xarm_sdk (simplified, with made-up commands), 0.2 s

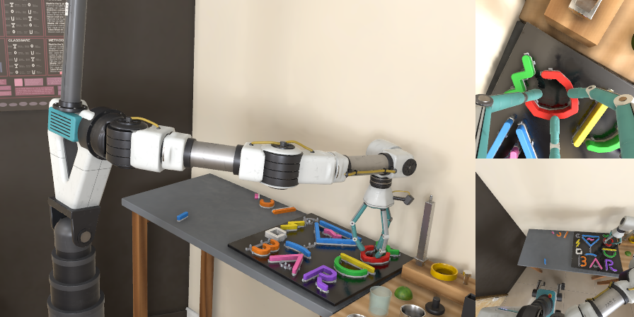R 626 -596 42, 3 0 -100, -100 4 -3, 46, tips 0 -29 199, 26 14 198, -25 14 198. Base. Camera -766 -1399 833, 67 66 -32, 71 -70 5
arm.set_servo_cartesian([626.3, -596.3, 42.2, -178.2, 0.1, -92.0])
arm.set_gripper_position(222)
arm.move_thumb(0.0, -29.3, 199.4)
arm.move_index(26.4, 14.3, 198.2)
arm.move_middle(-24.6, 14.3, 198.1)
base.move(0.0, 0.0, 0.0)

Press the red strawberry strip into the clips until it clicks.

arm.set_servo_cartesian([626.0, -597.0, 21.5, -178.3, 0.0, -92.1])
arm.set_gripper_position(224)
arm.move_thumb(0.0, -29.7, 199.4)
arm.move_index(25.4, 14.5, 199.6)
arm.move_middle(-24.9, 14.1, 199.4)
base.move(-0.1, 0.0, 0.0)
